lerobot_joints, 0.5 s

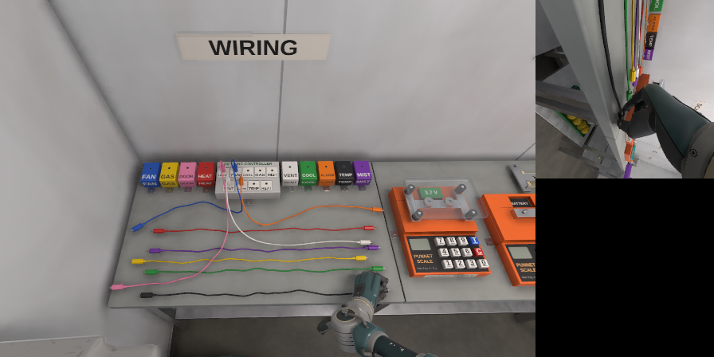R joints 58 95 -115 124 -19 -69 67, 316 -507 13, 4 -79 -61, 100 5 0, 0, tips 14 37 124, 16 60 126, 7 44 68, -10 40 61, -21 40 55. Torso joints 688. Base. Camera 114 -176 910, 54 -2 -84, -2 -100 1
{"j1.pos": 57.7, "j2.pos": 95.0, "j3.pos": -115.4, "j4.pos": 124.0, "j5.pos": -18.5, "j6.pos": -68.5, "j7.pos": 67.1, "grip.pos": 0, "thumb_x.pos": 14.5, "thumb_y.pos": 36.5, "thumb_z.pos": 123.8, "index_x.pos": 16.4, "index_y.pos": 59.6, "index_z.pos": 125.5, "middle_x.pos": 6.8, "middle_y.pos": 43.9, "middle_z.pos": 68.2, "ring_x.pos": -9.6, "ring_y.pos": 40.0, "ring_z.pos": 60.5, "little_x.pos": -20.7, "little_y.pos": 39.8, "little_z.pos": 54.8, "t1.pos": 687.6, "forward.pos": 0.0, "left.pos": 0.0, "turn_left.pos": 0.0}

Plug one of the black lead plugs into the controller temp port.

{"j1.pos": 63.4, "j2.pos": 101.6, "j3.pos": -101.9, "j4.pos": 132.2, "j5.pos": 4.3, "j6.pos": -60.6, "j7.pos": 49.8, "grip.pos": 0, "thumb_x.pos": 17.5, "thumb_y.pos": 49.3, "thumb_z.pos": 119.8, "index_x.pos": 18.0, "index_y.pos": 44.5, "index_z.pos": 120.4, "middle_x.pos": 6.9, "middle_y.pos": 44.0, "middle_z.pos": 62.4, "ring_x.pos": -9.5, "ring_y.pos": 41.1, "ring_z.pos": 55.8, "little_x.pos": -21.0, "little_y.pos": 40.6, "little_z.pos": 51.6, "t1.pos": 687.6, "forward.pos": -0.1, "left.pos": 0.0, "turn_left.pos": 0.0}
